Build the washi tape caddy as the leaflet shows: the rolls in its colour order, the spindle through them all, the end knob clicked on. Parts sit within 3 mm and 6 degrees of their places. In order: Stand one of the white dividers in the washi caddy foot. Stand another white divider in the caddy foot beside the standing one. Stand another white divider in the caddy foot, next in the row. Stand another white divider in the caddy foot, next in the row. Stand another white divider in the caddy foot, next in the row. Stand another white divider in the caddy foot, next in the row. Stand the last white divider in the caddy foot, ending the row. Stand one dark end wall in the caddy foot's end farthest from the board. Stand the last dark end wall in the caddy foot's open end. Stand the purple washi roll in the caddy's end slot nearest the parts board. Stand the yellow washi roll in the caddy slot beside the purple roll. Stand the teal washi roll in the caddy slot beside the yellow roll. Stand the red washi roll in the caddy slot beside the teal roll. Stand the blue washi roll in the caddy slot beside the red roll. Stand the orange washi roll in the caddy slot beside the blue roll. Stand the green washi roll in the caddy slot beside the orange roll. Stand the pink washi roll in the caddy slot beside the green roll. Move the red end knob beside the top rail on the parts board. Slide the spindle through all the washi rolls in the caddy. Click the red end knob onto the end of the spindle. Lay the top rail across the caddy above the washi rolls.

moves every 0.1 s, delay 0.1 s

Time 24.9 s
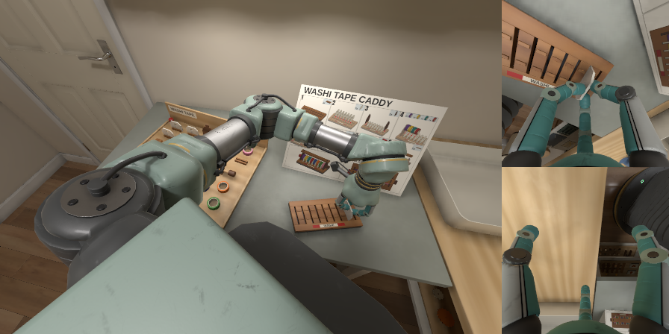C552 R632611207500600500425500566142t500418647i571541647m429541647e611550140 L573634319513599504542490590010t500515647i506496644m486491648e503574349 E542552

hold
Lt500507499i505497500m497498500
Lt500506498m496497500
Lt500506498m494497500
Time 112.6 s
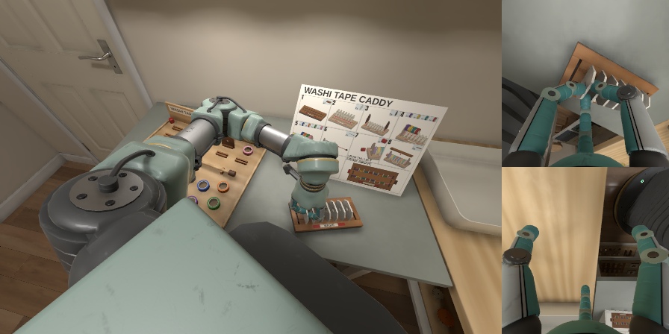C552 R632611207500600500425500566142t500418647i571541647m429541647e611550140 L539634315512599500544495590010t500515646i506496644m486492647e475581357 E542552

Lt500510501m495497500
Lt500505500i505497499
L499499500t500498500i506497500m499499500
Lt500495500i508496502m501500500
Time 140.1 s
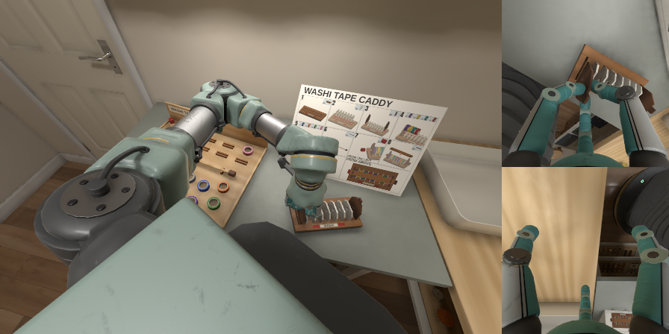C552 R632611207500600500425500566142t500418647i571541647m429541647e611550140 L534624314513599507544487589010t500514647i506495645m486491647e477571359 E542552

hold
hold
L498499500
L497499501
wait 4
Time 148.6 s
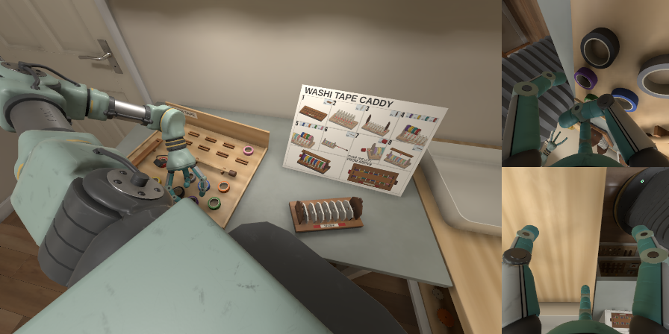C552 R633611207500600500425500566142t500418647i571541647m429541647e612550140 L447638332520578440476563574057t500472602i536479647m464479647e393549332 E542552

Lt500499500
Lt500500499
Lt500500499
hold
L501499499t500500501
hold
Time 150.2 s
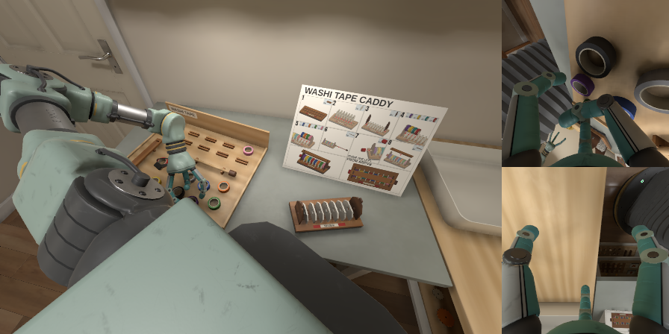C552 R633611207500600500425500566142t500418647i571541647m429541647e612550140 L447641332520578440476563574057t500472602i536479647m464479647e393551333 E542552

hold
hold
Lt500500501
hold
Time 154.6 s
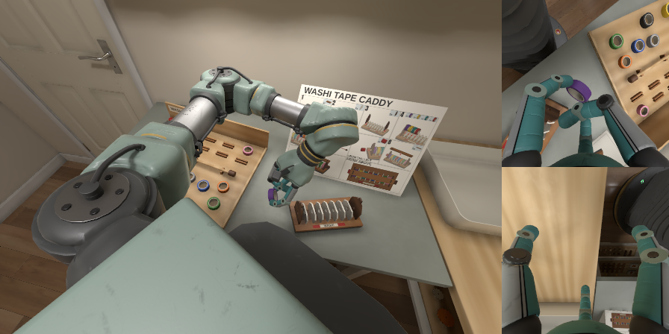C552 R633611207500600500425500566142t500418647i571541647m429541647e611550140 L513615320450586492417455532044t500472601i526485648m472485648e479564360 E542552

L542487492512487517500e568472476
L542487492512487517500e564474472
L541488492512487517500e564473467
L539495493512487516500e560480464
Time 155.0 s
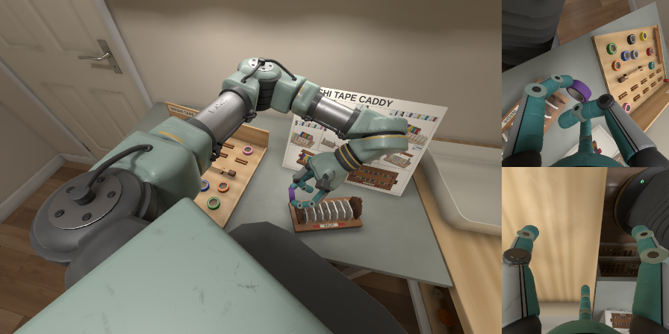C552 R632611207500600500425500566142t500418647i571541647m429541647e611551140 L527611318435575494425436514044t500472602i526485648m472485648e500556353 E542552

L536510494511488515500e556492461
L527525495509491512500
L513538497
L502538498
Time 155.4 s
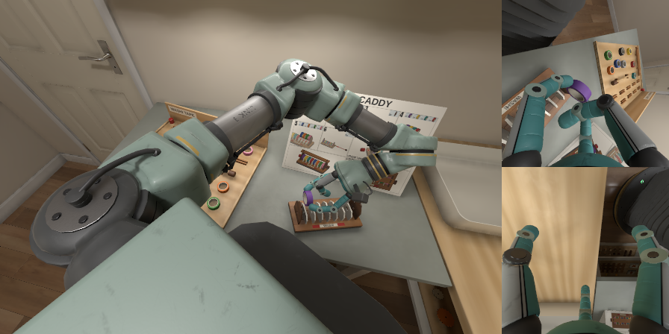C552 R632611207500600500425500566142t500418647i571541647m429541647e611550140 L537614316423564493436423497044t500472601i526485648m472485648e518552342 E542552

L496526499501499500500
hold
hold
hold
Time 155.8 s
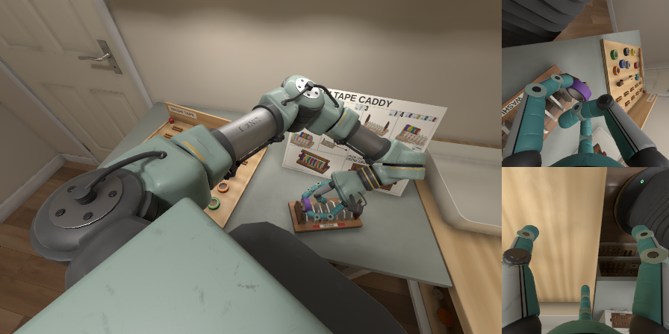C552 R632611207500600500425500566142t500418647i571541647m429541647e611550140 L537622316423563493437422495044t500472602i526485648m472485648e520559339 E542552

hold
hold
hold
hold
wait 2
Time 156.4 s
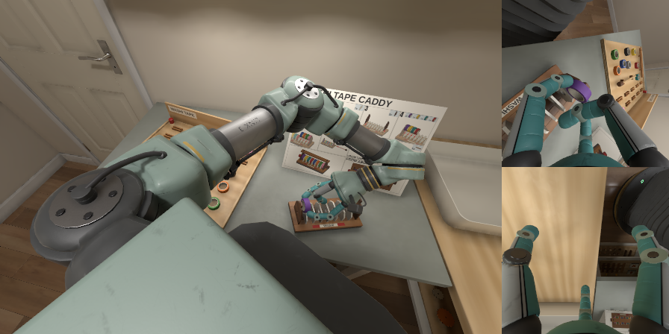C552 R632611207500600500425500566142t500418647i571541647m429541647e611550140 L537623316423563493437423495044t500472602i526485648m472485648e520559340 E542552

hold
L498499500
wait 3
L498499500
hold
hold
L495502499500501501500
L492504499
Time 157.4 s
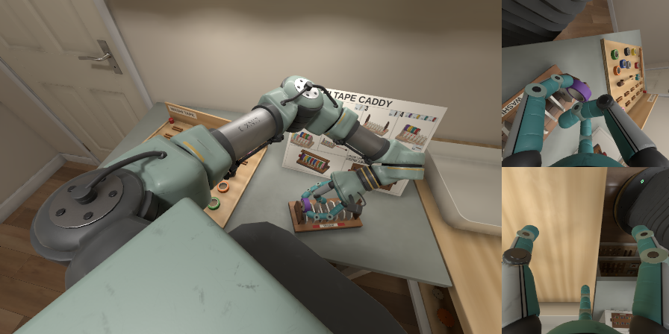C552 R632611207500600500425500566142t500418647i571541647m429541647e611550140 L537623316423563493437423495044t500472601i526485648m472485648e520559340 E542552

L492504499
hold
hold
hold
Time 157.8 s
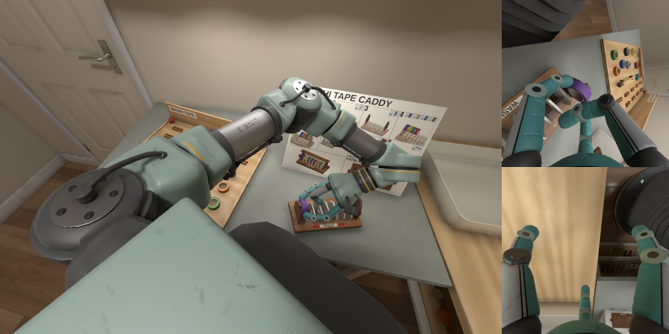C552 R632611207500600500425500566142t500418647i571541647m429541647e611550140 L536624316422563494438422495044t500472601i526485648m472485648e519561340 E542552

hold
L499503499
L499506499501501499500
L500510499
L500513500
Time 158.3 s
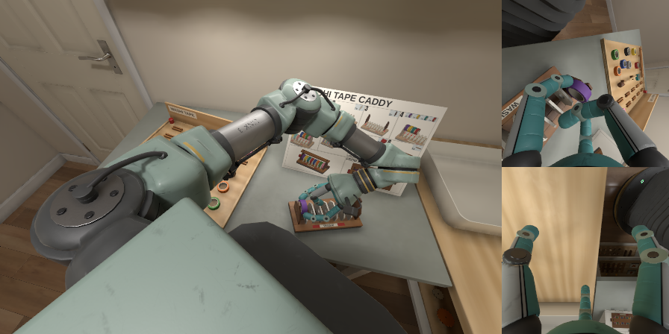C552 R632611207500600500425500566142t500418647i571541647m429541647e611550140 L536625316422563494438422495044t500472601i526485648m472485648e519561340 E542552

L501514500500500500500
L501514500
L500510500
hold
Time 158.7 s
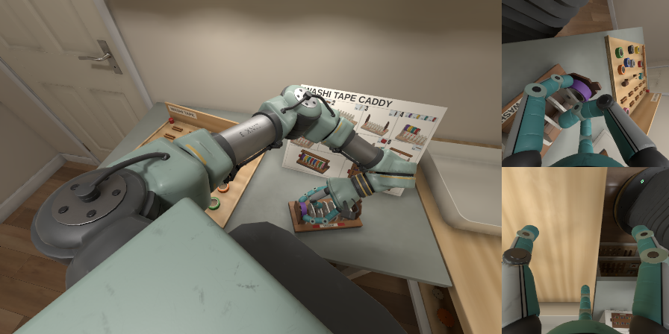C552 R632611207500600500425500566142t500418647i571541647m429541647e611550140 L536629316422563495437422495044t500472602i526485648m472485648e520564339 E542552

hold
hold
hold
hold
Lt500500501i503498500m497498500
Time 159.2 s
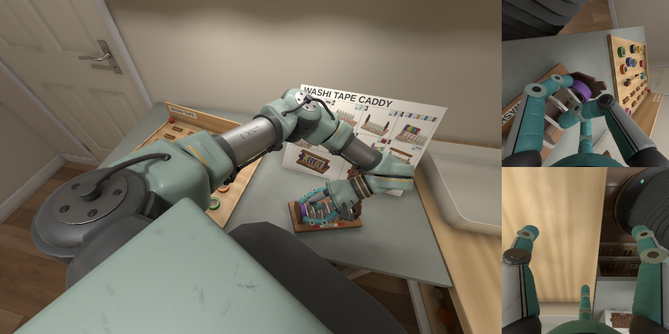C552 R632611207500600500425500566142t500418647i571541647m429541647e611550140 L536631316422563495437422495044t500472602i526485648m472485648e520565338 E542552

Lt500500499
hold
Lt500500499i503498500m497498500
Lt500500501i502499499
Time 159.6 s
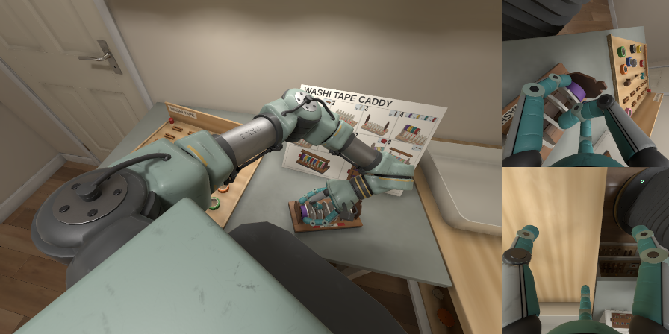C552 R632611207500600500425500566142t500418647i571541647m429541647e611550140 L536631316422563495437422495048t500472601i529483648m470484648e520565338 E542552

Lt500500502i502499499m498498499
Li502499499
Li503498500m498498500
Lt500500499i503498500m497498500
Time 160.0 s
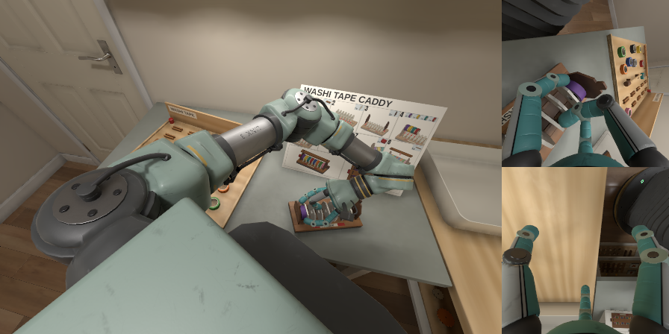C552 R632611207500600500425500566142t500418647i571541647m429541647e611550140 L536631316422563495437422495052t500472603i531482647m468482647e520565338 E542552

Li503498500
Li503498499
Lt500500501i502499500
hold
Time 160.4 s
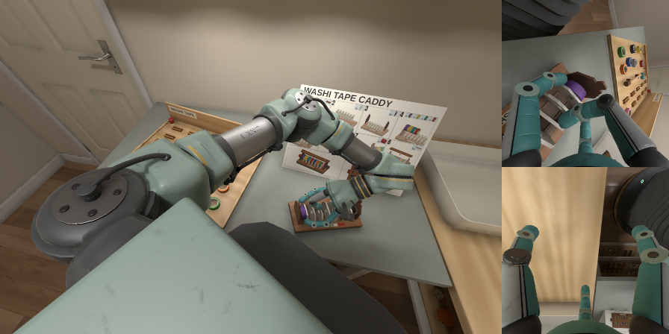C552 R632611207500600500425500566142t500418647i571541647m429541647e611550140 L536631316422563495437422495056t500472601i535480647m465480647e520565338 E542552

hold
hold
Lt500500499
L499490499
L499475499
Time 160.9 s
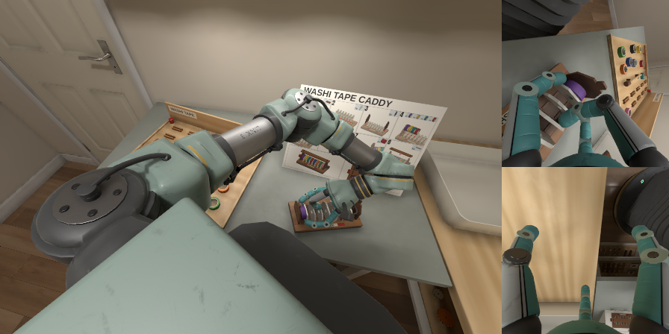C552 R632611207500600500425500566142t500418647i571541647m429541647e611550140 L536631316422563495437422495057t500472602i536479647m465480647e520565338 E542552

L499457500t500500501
L498442500t500500501
L489439505500500497500
L475447514500500491500e465459528
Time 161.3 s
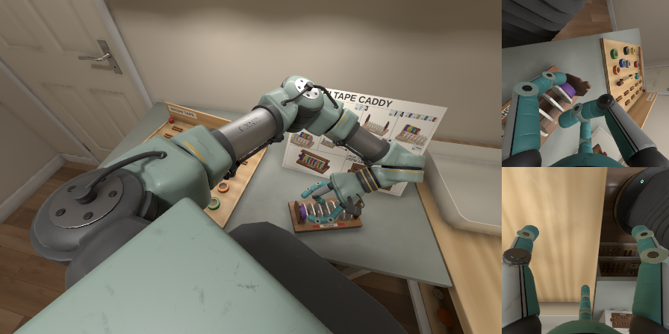C552 R632611207500600500425500566142t500418647i571541647m429541647e611550140 L537620315423563495437422495057t500472603i536479647m465480647e520557340 E542552

L459464524500500486500t500500499e442471540
L447483532500501482500e425489545
L440498535500501480500e414503543
L438508536500501478500t500500501e404512538
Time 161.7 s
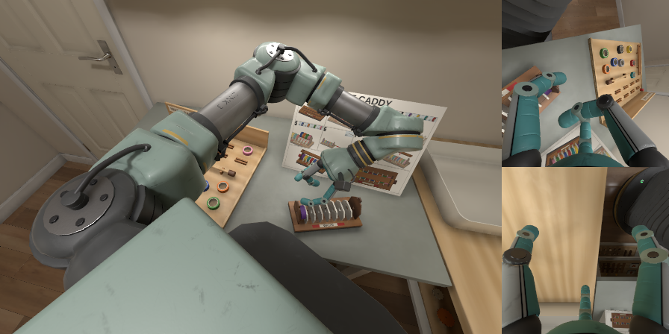C552 R632611207500600500425500566142t500418647i571541647m429541647e610550140 L527607322431572496428431495057t500472602i536479647m465480647e504547351 E542552

L437512536500501478500t500500501e399514530
L437513535501501477500
L435513532501501478500
L434513530501501477500t500500499
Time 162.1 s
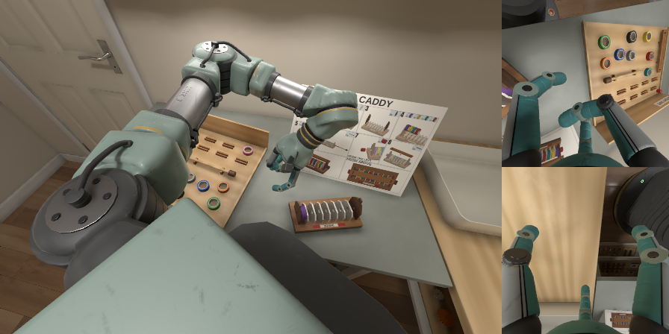C552 R632611207500600500425500566142t500418647i571541647m429541647e611550140 L508611333451587496413451497057t500472603i536479647m465480647e472551362 E542552

L432514526500501477500
L430515523500501477500
L429515519501501477500t500500501
L429514517501501477500t500500501
